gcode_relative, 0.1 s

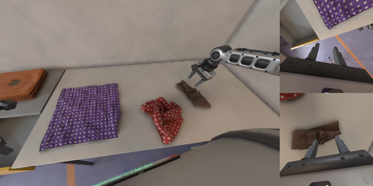R 434 -479 912, 20 3 -98, 97 15 20, 56. L 305 395 983, -1 30 -95, -75 -63 -19, 45. Base. Head -17 52. Camera 112 -22 1342, 59 -18 -78, -30 -96 0

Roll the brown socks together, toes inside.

T1 G91 G1 X-6.3 Y-5.8 Z0.2 A0.0 B0.0 C-0.6 S55.6
T2 G91 G1 X1.0 Y-0.4 Z0.0 A0.0 B0.0 C-0.3 S44.8
M100 (base) 0.1 0.0 0.7
